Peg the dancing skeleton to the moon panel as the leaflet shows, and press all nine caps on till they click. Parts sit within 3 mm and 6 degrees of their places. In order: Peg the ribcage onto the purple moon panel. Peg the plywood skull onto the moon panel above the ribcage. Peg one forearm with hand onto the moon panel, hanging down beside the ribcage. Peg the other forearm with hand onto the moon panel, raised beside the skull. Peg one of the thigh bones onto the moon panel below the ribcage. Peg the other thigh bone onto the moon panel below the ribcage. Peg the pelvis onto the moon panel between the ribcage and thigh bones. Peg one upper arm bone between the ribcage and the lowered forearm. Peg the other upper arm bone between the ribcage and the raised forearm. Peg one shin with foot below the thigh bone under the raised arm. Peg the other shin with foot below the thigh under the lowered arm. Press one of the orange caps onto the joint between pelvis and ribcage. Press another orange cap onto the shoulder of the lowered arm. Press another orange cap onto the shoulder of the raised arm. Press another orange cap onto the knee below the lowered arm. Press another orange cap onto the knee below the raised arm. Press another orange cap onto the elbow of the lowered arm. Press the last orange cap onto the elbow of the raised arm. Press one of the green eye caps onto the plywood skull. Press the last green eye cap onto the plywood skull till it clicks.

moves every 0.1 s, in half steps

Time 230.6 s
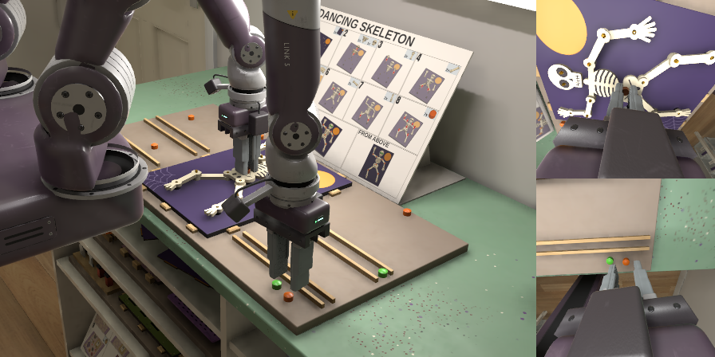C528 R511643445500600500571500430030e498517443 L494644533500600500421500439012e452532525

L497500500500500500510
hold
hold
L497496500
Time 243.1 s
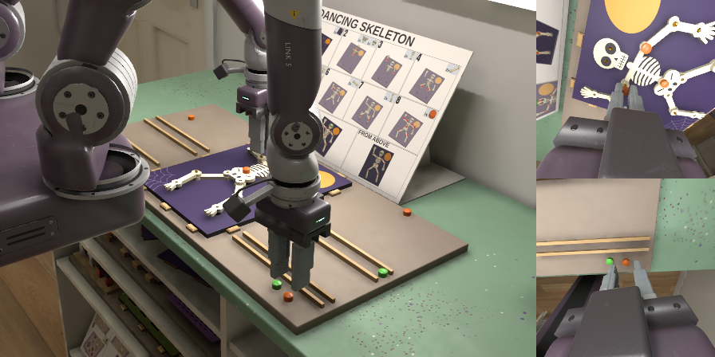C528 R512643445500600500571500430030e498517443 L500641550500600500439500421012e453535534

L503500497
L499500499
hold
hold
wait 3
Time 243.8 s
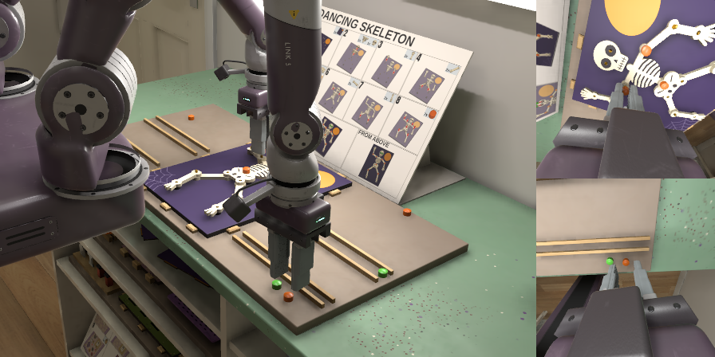C528 R512643445500600500571500430030e498517443 L501641549500600500439500421012e453535534

R497506500500512500492 L499500501
R497514500500522500500 L499504501
R499522499500520500500 L499506501
R500524500500512500500e531522503 L497508500e501506501
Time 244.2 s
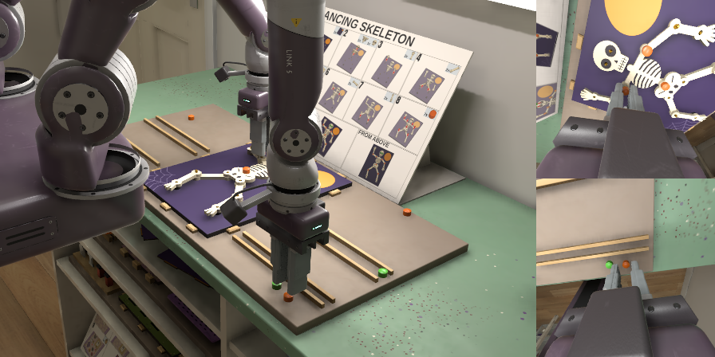C528 R512646445500600500563500422022e500519443 L501642550500600500439500421012e454536534

R497522500e530520505 L497510500e501512499
R499518501e524518505 L497512500e503514500
R497512500e513514502 L497514500e504512501
R497504500501500499478e508506500 L499516501e504510501
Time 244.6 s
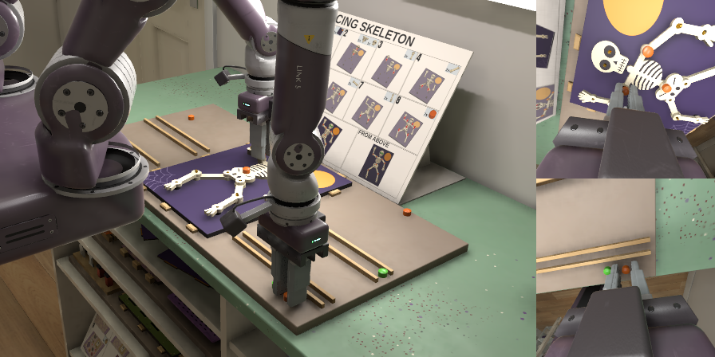C528 R512650445500600500561500421022e506523444 L501644549500600500439500421012e454537534

Le506514500
R500500503
hold
hold
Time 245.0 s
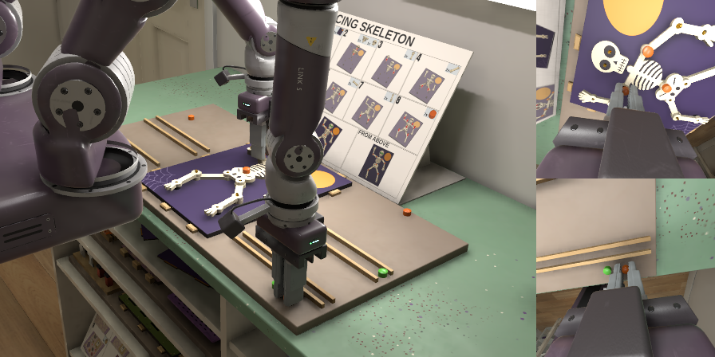C528 R511650444500600501561500421013e506523444 L501644549500600500439500421012e454538534

hold
L499508501
L497500500500500500510
L497500500500500500509
hold
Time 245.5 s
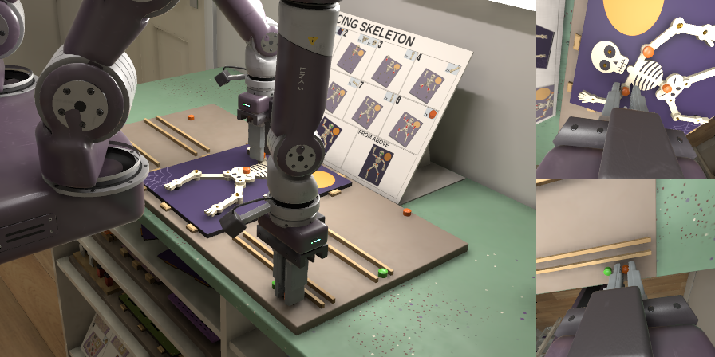C528 R512650445500600500561500421013e506523444 L501644550500600500439500421021e454538534

hold
R497496500 L497494500
R499482504 L491484506500494503500
R500466514 L479472515500486506508
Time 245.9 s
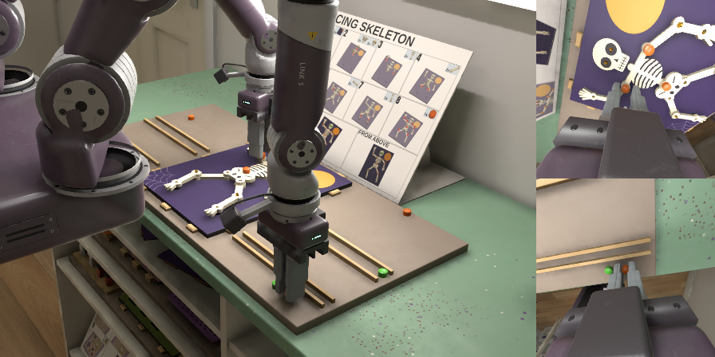C528 R512648445500600500561500421013e505522444 L500642550499600500442499419024e453537534

R501458547 L453472532497474511500
R500456583e461468560 L427478549494460517500
R492470617e459482582 L410488560491448523500
R479484638e459494596 L397494564491444528500
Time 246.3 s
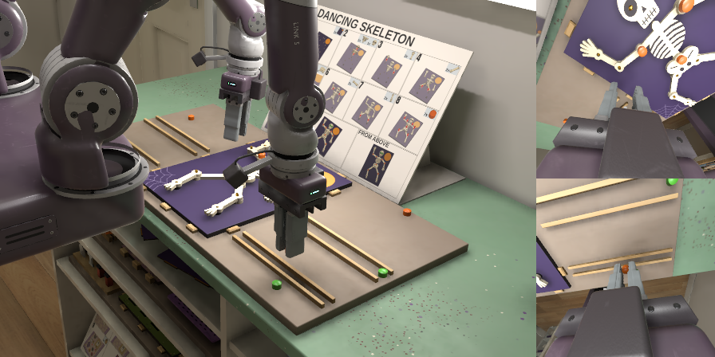C528 R512641461500600500561500421013e498515456 L487638559489599494465491407029e448533541

R466492645e456500598 L386500564491442528500
R453496641e454506593 L379502562491440528500
R440498631e448510581 L371502556491440525500e457498570
R435498619 L364504552496442521500
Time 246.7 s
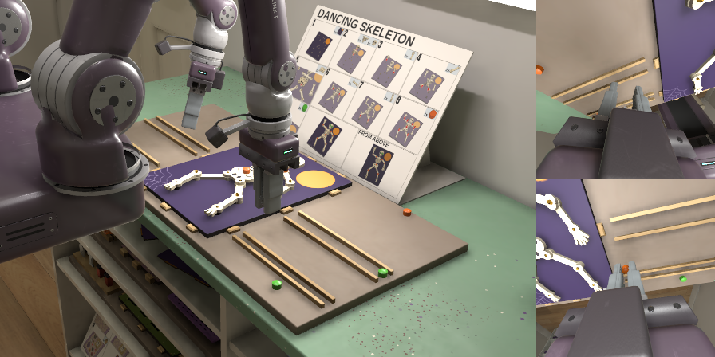C528 R501640493501600499561499421013e487516475 L459639574476594477515481403029e440533554

R437500598 L358504544501444518500
R444500577 L360504534508448517500
R457506556 L368504520513456519500
R468510536 L385502509512464521500
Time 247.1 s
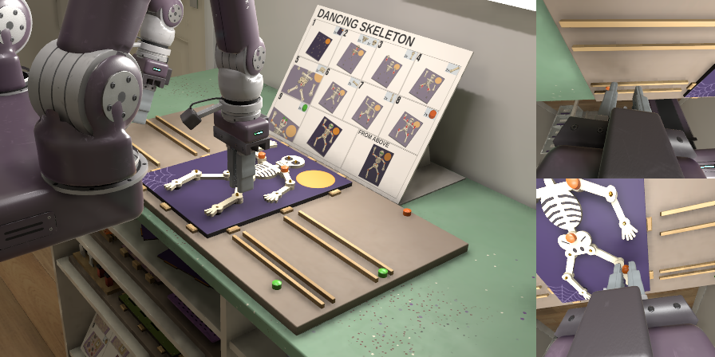C528 R490641508501600500561499421013e478518485 L430640581474593473550490414029e426529563

R481510518 L412502502511474520500
R493506507 L438500499508484517500
R499502501 L465500498504492513500
L483498497503496509500
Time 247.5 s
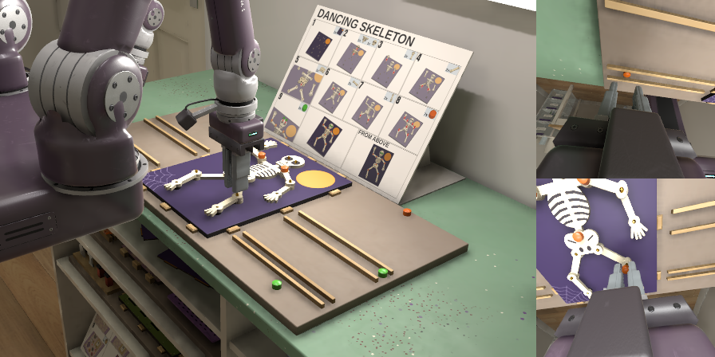C528 R489642510500600500561500421013e477519488 L419641581467591474561499420029e421529565

L492498497
L497498497
hold
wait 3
R501500496 L501498496
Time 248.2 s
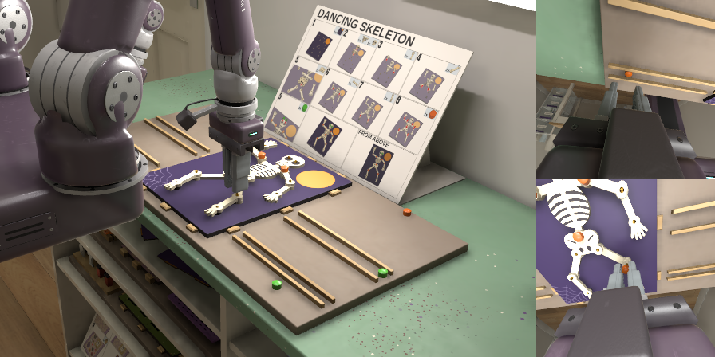C528 R489642510500600500561500421013e477519488 L418641581466591474561500421029e421529565

hold
hold
hold
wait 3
R500500497 L500506497500500500496
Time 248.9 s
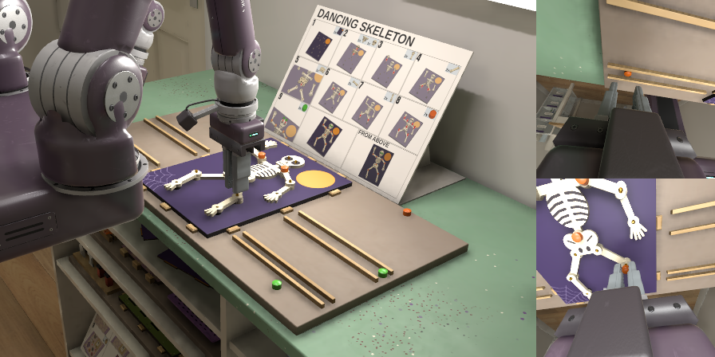C528 R489642510500600500561500421013e477519488 L418641581466591475561500421029e421529565

R500502497 L500514497
R500506497 L499522499
R500508497 L499526499
R500510497 L499524499
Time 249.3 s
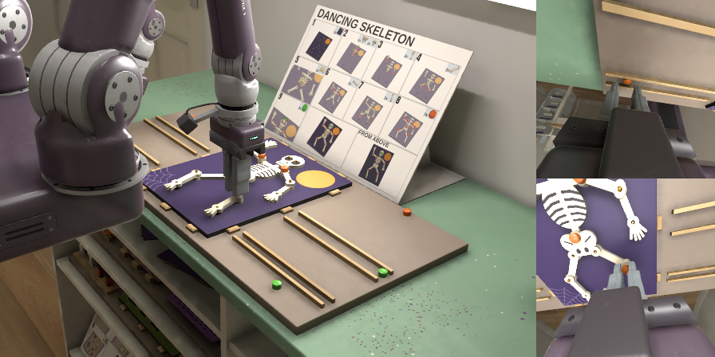C528 R489644510500600500561500421013e478520488 L418645581466591474561500421025e422532567

R499510499500500500500 L500518497
R499512499 L500510497
R500512497 L500504497
R500514497
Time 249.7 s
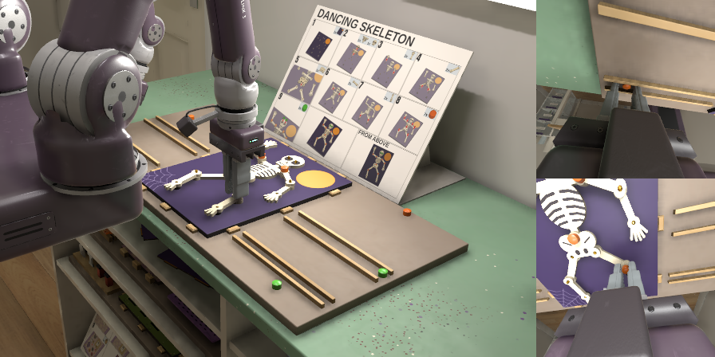C528 R489645510500600500561500421013e478521489 L418648580466591474561500421025e423535568

L501500499500500500474
hold
hold
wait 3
R500506497
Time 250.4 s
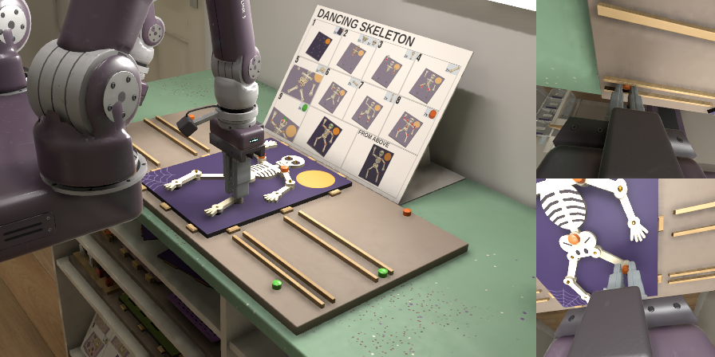C528 R489645510500600500561500421013e478522489 L418648580466591474561500421012e423535568

R499500496500500500510
R499500496500500500508
hold
hold
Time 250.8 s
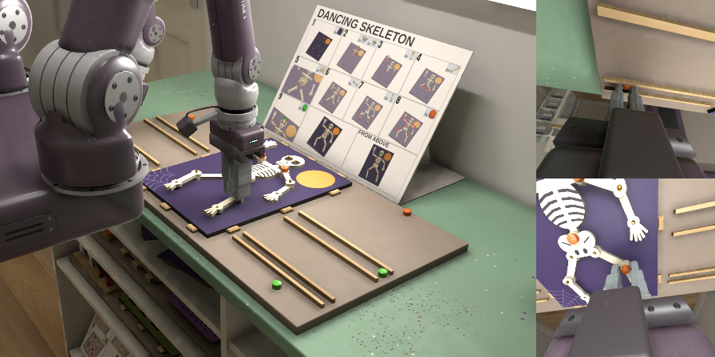C528 R489645510500600500561500421021e478522489 L418648580466590474561500421012e423535568

R499496499
R501488499
R501480499
R501484499
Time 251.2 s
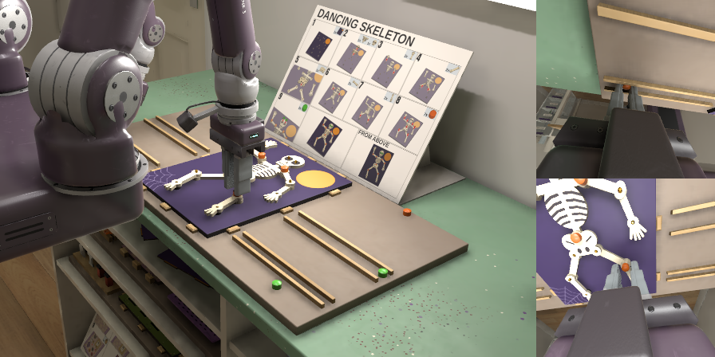C528 R489643510500600500561500421021e477520488 L418648580466590474561500421012e423535568

R500492497500500500479
hold
hold
hold
R499500499
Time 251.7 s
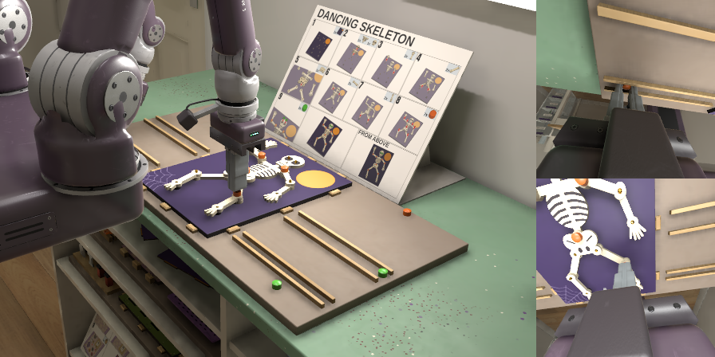C528 R489642510500600500561500421000e477519487 L418648580466590474561500421012e423535568

R499506499
R500514497
R500518497
R501522499
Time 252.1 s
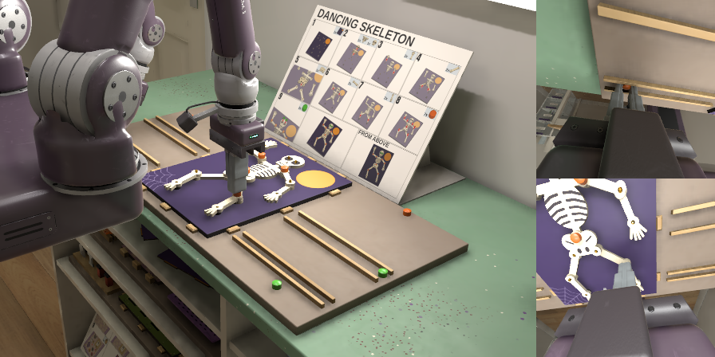C528 R489643510500600500561500421000e478520488 L418648580466591474561500421012e423535568

R500522497
hold
hold
hold
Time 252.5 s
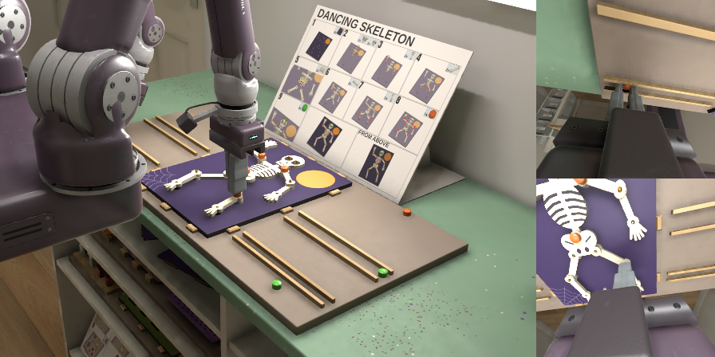C528 R489644510500600500561500421000e478520488 L418648580466591474561500421012e423535568

R503508500 L507480499
R510498499 L517464495
R538488502 L547454482
R571484504500500500530 L577454464
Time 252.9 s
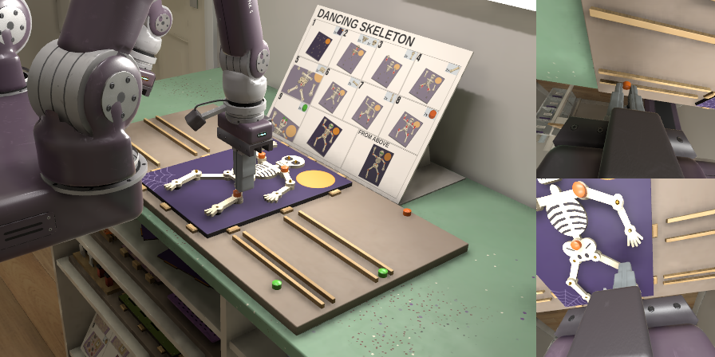C528 R495642511500600500561500421000e479520487 L425641578466591475561500420012e424531564

R599486501 L601468443
R617494500 L611484425
R626498497 L613494409
R629498494 L607498398
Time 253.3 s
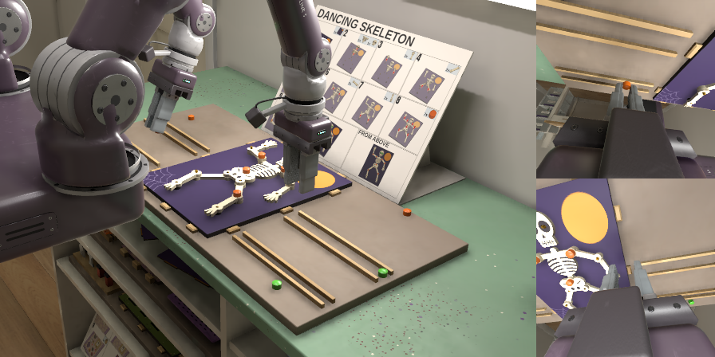C528 R519641511499600500561501421030e492524484 L448638562466591475560501420012e437529553

R626500492 L593500389499498499500
R623502489 L581500385
R616504487 L563500393
R610502487 L549500407
